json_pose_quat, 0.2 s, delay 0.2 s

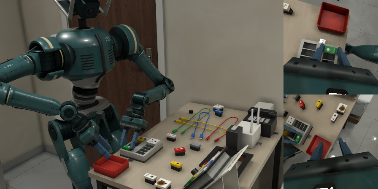R 401 -205 127, 37 44 -82, 76 -65 -1, 50. L 310 -30 52, 12 -57 -81, -98 -19 -1, 43. Base. Camera 1262 -824 691, -69 65 -32, 70 71 -6
{"right": {"position": [0.401, -0.205, 0.127], "rotation": [0.130, -0.865, -0.400, -0.273], "gripper": 0.050}, "left": {"position": [0.310, -0.030, 0.052], "rotation": [0.191, 0.735, -0.606, 0.238], "gripper": 0.043}, "base": [0.000, 0.000, 0.000]}

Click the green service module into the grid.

{"right": {"position": [0.403, -0.205, 0.127], "rotation": [0.131, -0.865, -0.400, -0.272]}, "left": {"position": [0.309, -0.030, 0.044], "rotation": [0.183, 0.740, -0.607, 0.222], "gripper": 0.034}}
